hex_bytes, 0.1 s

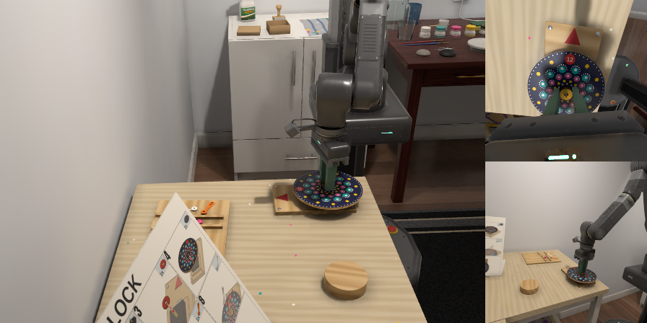R 177 632 964, 0 100 0, -23 0 97, 24. Camera 686, -2 51 86, 100 3 0

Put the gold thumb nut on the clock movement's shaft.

7FB80A8018017FEACAD49
